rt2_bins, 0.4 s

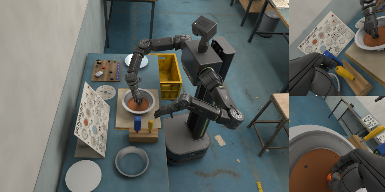R 492 36 49, 1 4 -100, -26 97 3, 16, tips 13 24 104, 19 52 105, 5 53 105, -9 36 47, -18 35 43. L 418 333 238, 0 0 -100, -91 42 0, 81, tips 13 10 103, 18 -89 104, 3 -90 105, -11 -90 102, -24 -88 86. Base. Camera 847 1167 1410, -22 -64 -74, -96 28 5

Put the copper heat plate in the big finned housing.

0 129 128 132 128 128 128 181 128 108 134 129 140 131 128 141 133 128 128 128 128 128 128 128 128 128 128 128 128 0 128 128 128 128 128 128 128 128 128 128 128 128 128 128 128 128 128 128
